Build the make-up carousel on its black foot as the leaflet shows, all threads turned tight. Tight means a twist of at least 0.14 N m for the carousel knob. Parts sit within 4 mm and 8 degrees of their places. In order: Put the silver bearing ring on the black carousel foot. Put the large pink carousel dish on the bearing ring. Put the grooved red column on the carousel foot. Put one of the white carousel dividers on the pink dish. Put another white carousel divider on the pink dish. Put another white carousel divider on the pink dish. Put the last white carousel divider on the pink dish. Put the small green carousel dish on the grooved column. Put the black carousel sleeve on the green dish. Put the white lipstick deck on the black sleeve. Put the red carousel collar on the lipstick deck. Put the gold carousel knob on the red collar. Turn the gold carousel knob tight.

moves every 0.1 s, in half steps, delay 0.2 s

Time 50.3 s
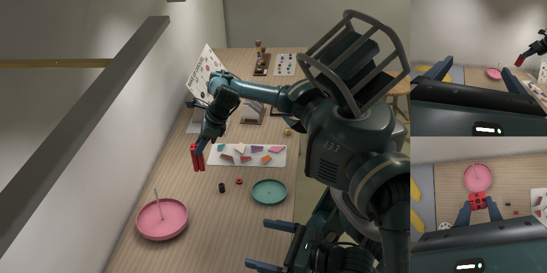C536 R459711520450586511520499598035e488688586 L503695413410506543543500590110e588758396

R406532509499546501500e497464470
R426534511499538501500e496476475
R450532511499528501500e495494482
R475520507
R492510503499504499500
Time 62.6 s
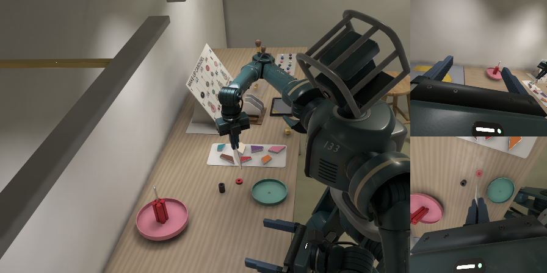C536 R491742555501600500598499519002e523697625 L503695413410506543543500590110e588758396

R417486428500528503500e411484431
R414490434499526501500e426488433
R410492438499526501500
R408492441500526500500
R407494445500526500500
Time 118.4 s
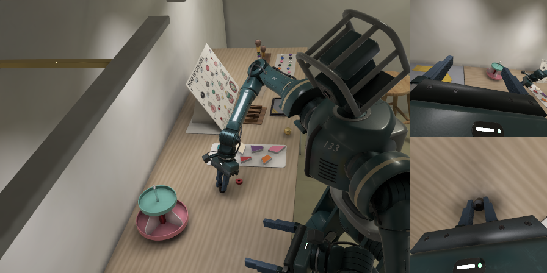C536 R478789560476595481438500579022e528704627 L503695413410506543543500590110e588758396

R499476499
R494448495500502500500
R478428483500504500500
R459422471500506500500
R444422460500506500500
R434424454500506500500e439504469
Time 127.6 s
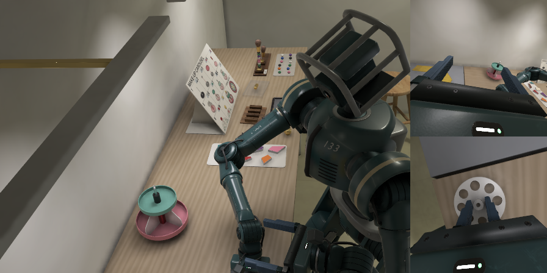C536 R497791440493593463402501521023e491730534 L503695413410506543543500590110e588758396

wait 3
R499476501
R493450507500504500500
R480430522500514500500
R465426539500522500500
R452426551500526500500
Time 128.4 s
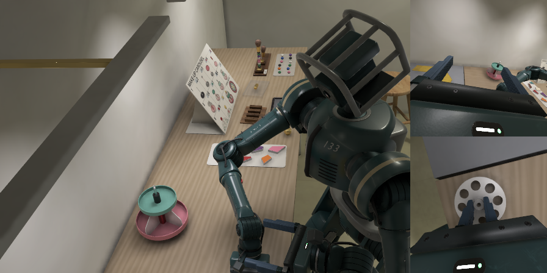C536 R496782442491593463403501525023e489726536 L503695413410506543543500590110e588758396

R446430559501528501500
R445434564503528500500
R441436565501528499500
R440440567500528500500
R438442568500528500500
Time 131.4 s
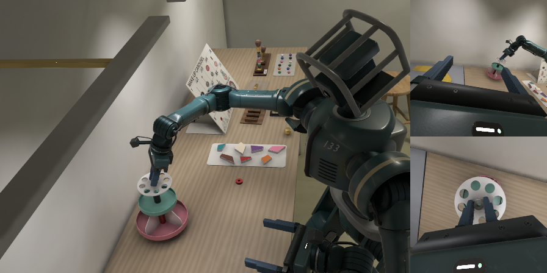C536 R423740523464593491475500597023e487704587 L503695413410506543543500590110e588758396

R500526500
R500536500
R500542500
R500538500
R500528500
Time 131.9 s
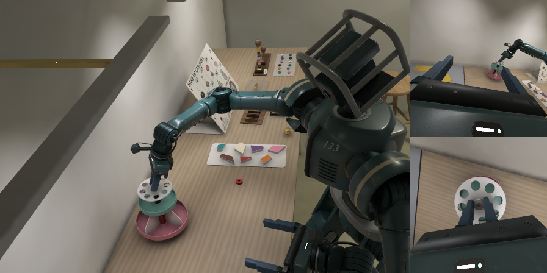C536 R423748523464593491475500597023e488707587 L503695413410506543543500590110e588758396

hold
R500504500
hold
hold
R500502500500500500517
hold
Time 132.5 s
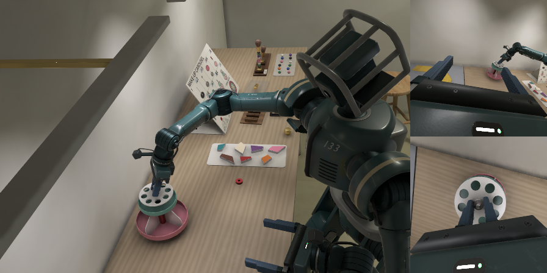C536 R423752523463593491475500597023e488709587 L504695413410506543543500590110e588758396

hold
hold
hold
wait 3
R509476502
R522454509e505476518
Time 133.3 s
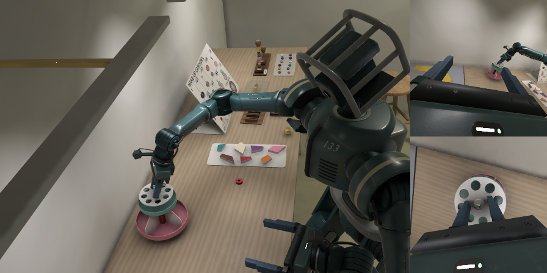C536 R423752523463593491475500597040e488709587 L503695413410506543543500590110e588758396

R548452524500492500500e519474544
R570472542501482499500
R581496554500476500500
R585518558499474499500
R585530561499474499500
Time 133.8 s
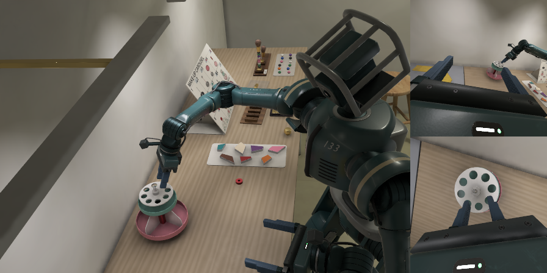C536 R435744529464593488467500595040e495705600 L503695413410506543543500590110e588758397

R585534561501476499503
R584538559501476499500
R581540559500474500504
R580540561500474500500
R582542561500476500500
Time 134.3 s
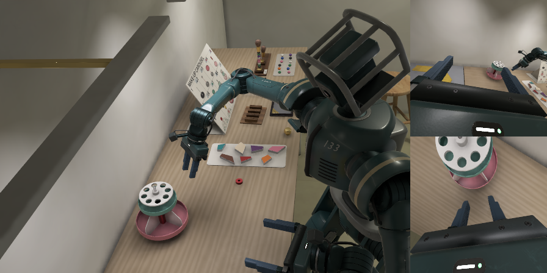C536 R457752544468593480447500585044e516704620 L503695413410506543543500590110e588758397

R582542558500476497500
R580542558500474497500
R578544560500474500500e595460526
R581544559500476500500e590458517
R580544558500476500500e585460510
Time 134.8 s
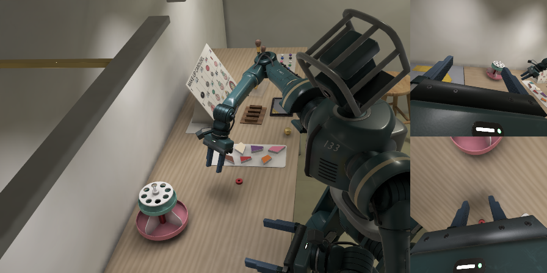C536 R478763560474593473429500570044e542694631 L503695413410506543543500590110e588758397

R574542556500476500500
R560536546501480499500
R544524535501486499500
R524514519
R507506507500498500500
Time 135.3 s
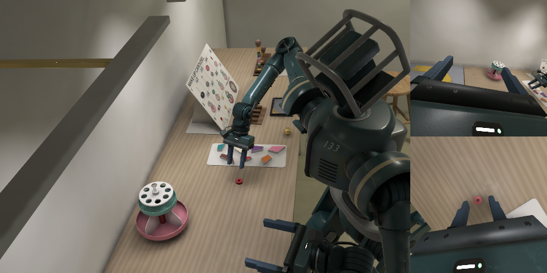C536 R497774573479593469416500555044e559685632 L504695413410506543543500590110e588758396

hold
hold
R495526490
R491552483
R489566479500500497500
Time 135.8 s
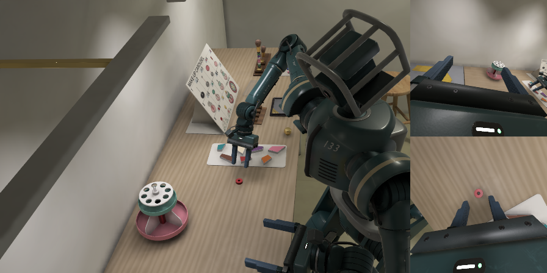C536 R499777574480593468415500553044e558685632 L504695413410506543543500590110e588758396

R489562479
R490550481
R494536486
R497520494
hold
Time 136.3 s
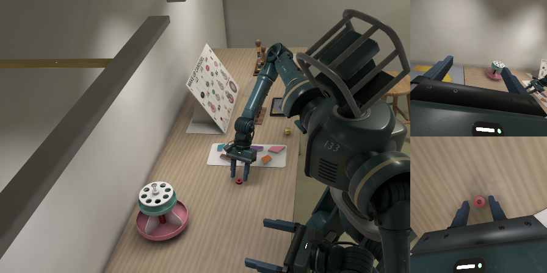C536 R496791569481593468415501553044e544693631 L503695413410506543543500590110e588758396

hold
R499498501500500500460
R500498500500500500460
R500500500500500500460
hold
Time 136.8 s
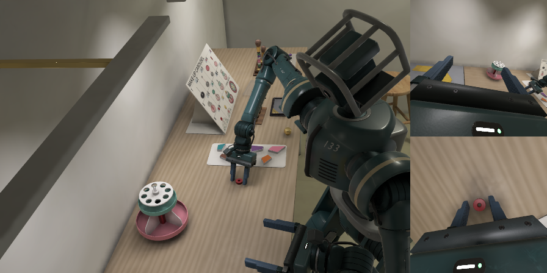C536 R496792569481593468415501553037e544694631 L503695413410506543543500590110e588758396

hold
hold
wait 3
R497476500
R494452497500502500500
R484430488500506500500
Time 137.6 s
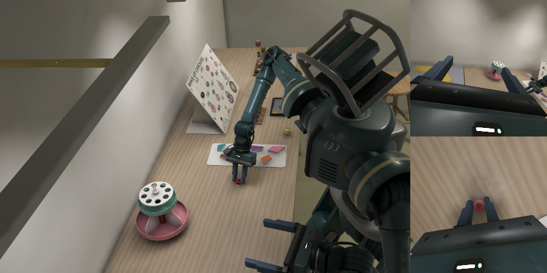C536 R496791569481593468415501553027e544693631 L503695413410506543543500590110e588758397

R469420480500512500500
R453420468500516500500
R440426459500516500500
R430434453500516500500
R427442450499518501500
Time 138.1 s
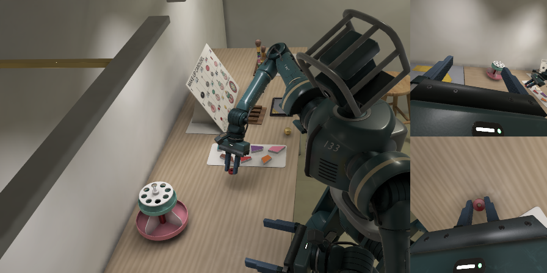C536 R485769562477593471422501563027e545693632 L503695413410506543543500590110e588758397

R424446447499518501500
R421448447501518501500
R419452446501516501500
R419454446500516500500e411516455
R419456446499516501500e417508449
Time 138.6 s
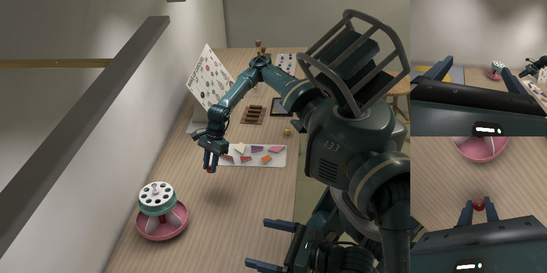C536 R466756550473593475432500573027e524702625 L503695413410506543543500590110e588758396

R416456443499518501500e418508442
R419462443500518500500
R416462443501518501500
R419464446501516501500
R425466449499514501500
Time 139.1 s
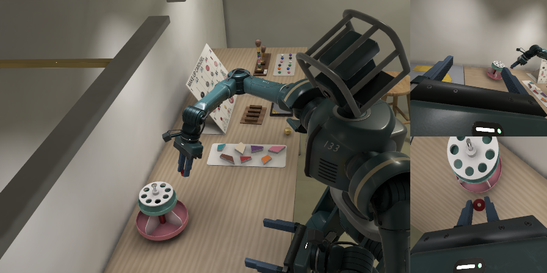C536 R442744534469593480446500584027e502703609 L503695413410506543543500590110e588758396

R438472458499512501500
R453482468501510501500
R477492484501506501500
R491498495
hold
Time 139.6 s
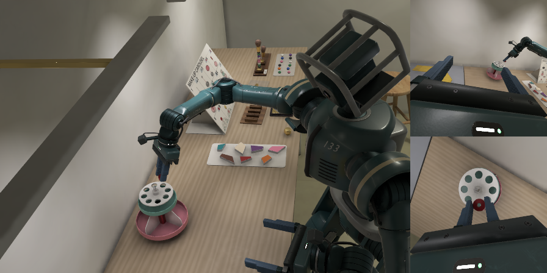C536 R430739526467593483453500588027e491702595 L503695413410506543543500590110e588758396

hold
hold
hold
R485500492
R472502486
R468504482
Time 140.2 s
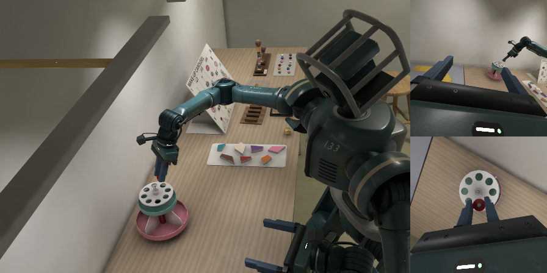C536 R428739525467593483453500588027e491702594 L504695413410506543543500590110e588758396

R471504485
R482506490
R494512497
R500518500
R501518501
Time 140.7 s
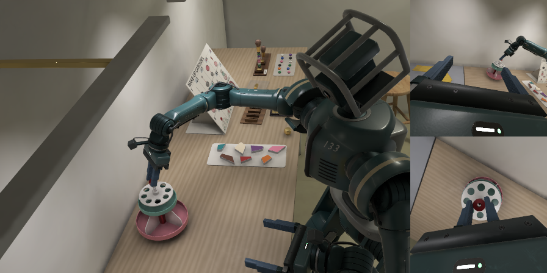C536 R423741522467593483453500588027e488703588 L503695413410506543543500590110e588758396

R500520500
R500522500
R499522501
R500520500
R500514500
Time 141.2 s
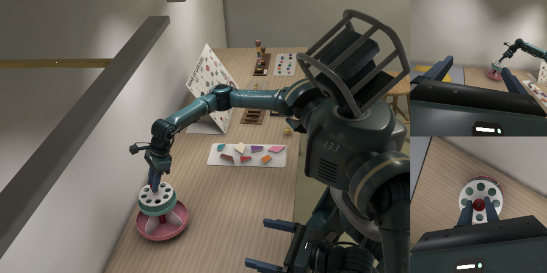C536 R423746522467593483453500588027e489705589 L503695413410506543543500590110e588758396

hold
hold
hold
R500500500500500500517
hold
hold
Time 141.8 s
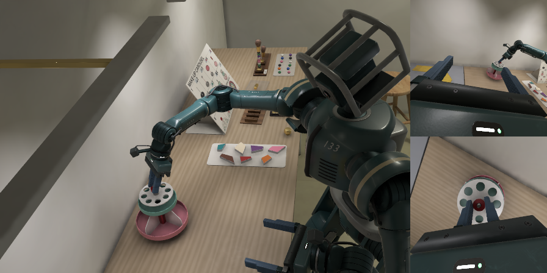C536 R423748522467593483453500588029e489706589 L503695413410506543543500590110e588758396

hold
hold
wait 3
R509474505
R518452516
R522450547500500497500
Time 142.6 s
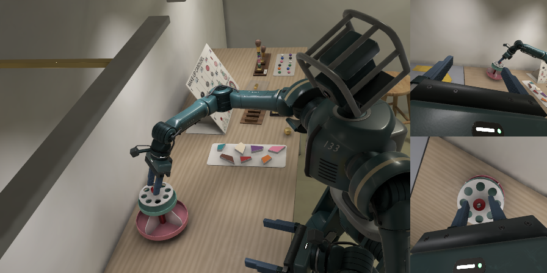C536 R424745523467593483453500588044e489705589 L503695413410506543543500590110e588758396

R523466580501500496500
R521486602503500494500
R518500608503500494500
R518510608503500494500e552490565
R518512608503500494500
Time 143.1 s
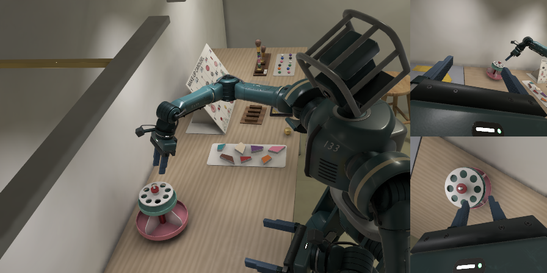C536 R429739543470594484453500588044e498702604 L503695413410506543543500590110e588758396

R521512611504500496500
R524514608504500496500
R527516605503500494500
R531518603503500494500
R535518604503500494500
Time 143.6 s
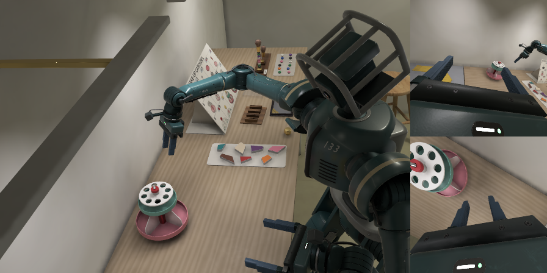C536 R436743574475596486453500588044e513701618 L503695413410506543543500590110e588758396

R541520604504500493503
R546520601
R552520598504500496500
R556520593504500496500
R561522590504500493500
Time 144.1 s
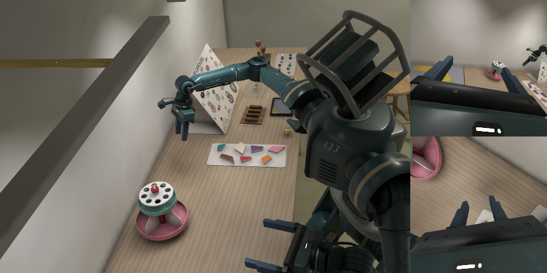C536 R449748601479597489453500588047e530699627 L503695413410506543543500590110e588758396

R568524586504500493500
R574524580503500494500
R580524575504500496500
R584522568504500496503
R591524560503500494500e577484504
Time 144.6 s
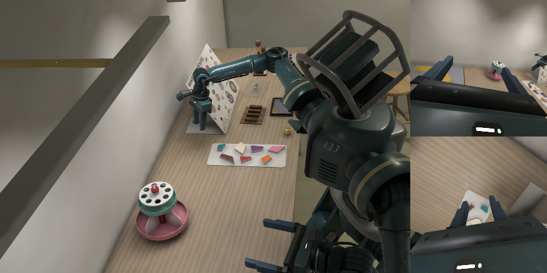C536 R466754620484598492453500588047e549693632 L503695413410506543543500590110e588758396

R595524556503500494500
R598524550503500494500
R601524543504500493500
R602522536503500494500
R605522533503500494500e578486482
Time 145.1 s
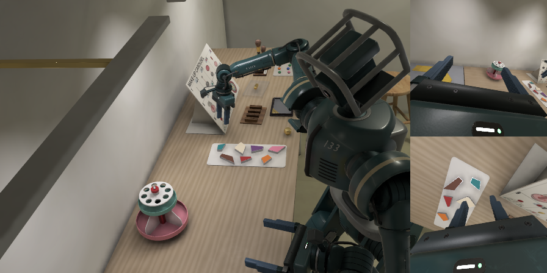C536 R494761635489599495453500588050e569688631 L503695413410506543543500590110e588758397

R606522528503500494500e577488478
R606520523503500494500e572488474
R610520518504500493500e575482468
R610520515503500494500e573484464
R608520511503500494500e567484461
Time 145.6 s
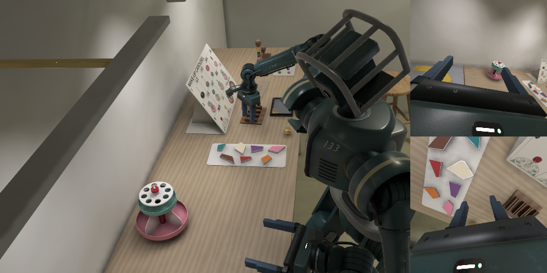C536 R519767640494600497453500588050e590684625 L503695413410506543543500590110e588758396

R608522509503500494500e555470460
R598520505503500494500e517426467
R589516505503500494500e472392475
R578512503503500494500e452400481
R565510502e458432487
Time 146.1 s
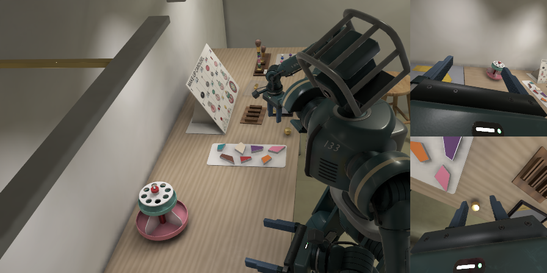C536 R548772642499600499453500588050e598669616 L503695413410506543543500590110e588758397

R547508502501500499500e474460493
R521504503e489486498
hold
hold
hold
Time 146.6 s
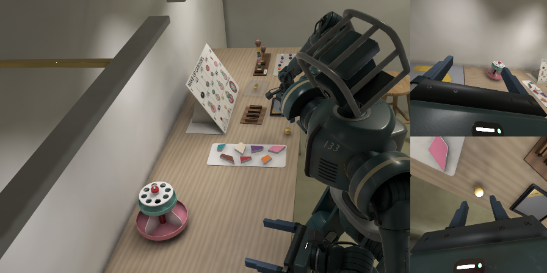C536 R556774643500600500453500588050e592659614 L503695413410506543543500590110e588758396

R499520499e479502514
R497540500e455506526
R497556500e437512534
R497560500e441522536
R500554500501500499500e459528530
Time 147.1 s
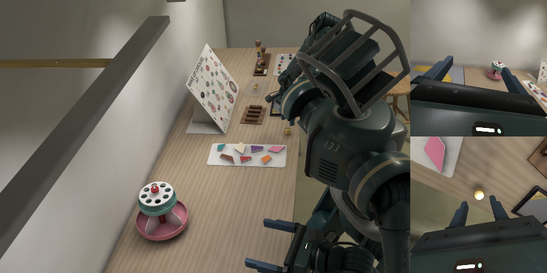C536 R555782642500600500453500588050e584661618 L503695413410506543543500590110e588758396

R501544501e471528523
R500536500
R500526500
R500514500
hold
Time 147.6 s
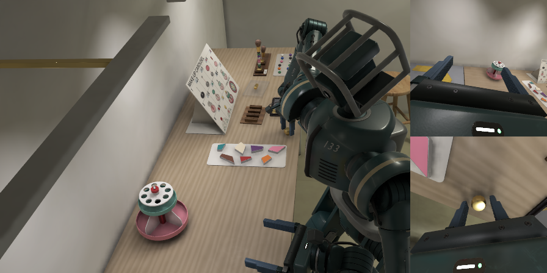C536 R556792643501600500453500588050e576667624 L503695413410506543543500590110e588758396

R500500500
R500500500500500500460
R500500500500500500460
R500500500500500500460
R500500500500500500465
hold
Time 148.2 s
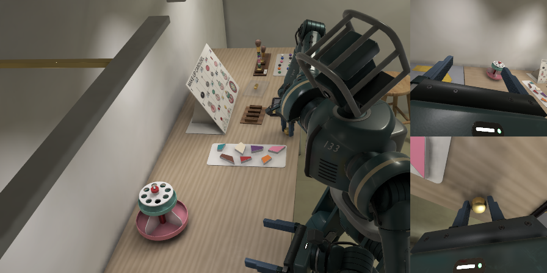C536 R555793643500600500453500588031e576668624 L503695413410506543543500590110e588758396

hold
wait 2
R494476500500498500500
R483452498500494500500
R455444497500480500500
R422448497500468500500
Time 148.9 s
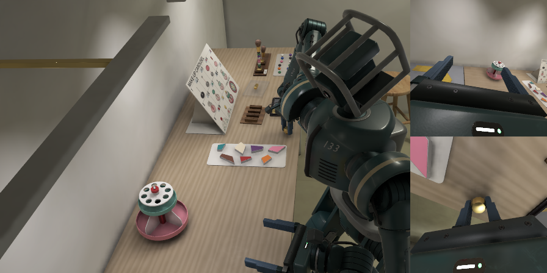C536 R554788643500600500451500587031e577664622 L503695413410506543543500590110e588758396

R404458497499462499500
R398464494497460500500
R393466493499458501500
R395470491499460501500e472518516
R392470489500460500500e468524517
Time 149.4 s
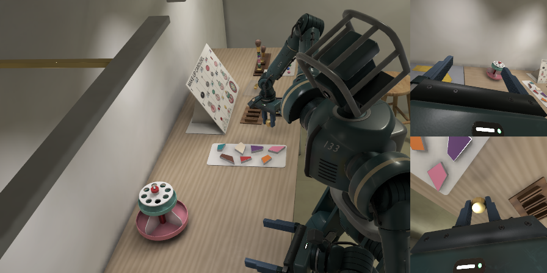C536 R530776642501600500425500566031e572662623 L503695413410506543543500590110e588758396

R393470484500460500500
R396472481500458500500
R397472480499460501500
R397472474499460501500
R398472470500460500500
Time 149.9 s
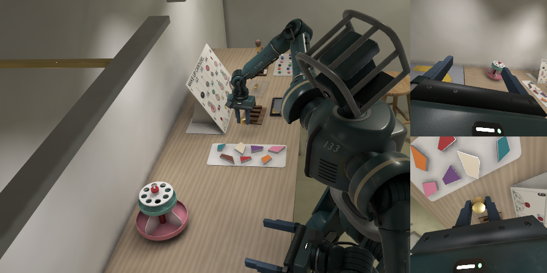C536 R502768638501600500406501534031e561669627 L503695413410506543543500590110e588758396

R402472465500460500500
R400472461499460501500
R403472456499460501500
R407472451500460500500
R408472444501458501500
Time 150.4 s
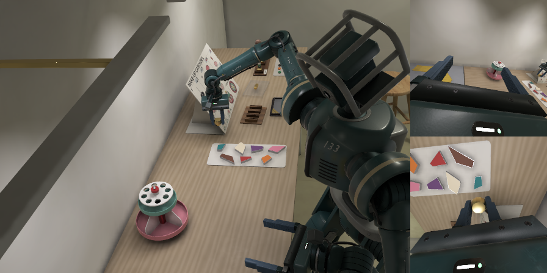C536 R473759627501600500400501494031e546681630 L503695413410506543543500590110e588758396

R412472439500460503500
R419472435499460501500
R421472429500460500500e416584465
R424474423500460500500
R428474419500460500500
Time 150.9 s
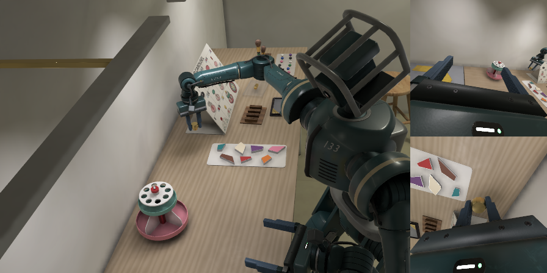C536 R450752610500600500409500458031e526704626 L503695413410506543543500590110e588758396

R435476414500458500500
R440476411500458500500
R445476405500458500500
R448478402499460501500
R454480402499460501500e443486438
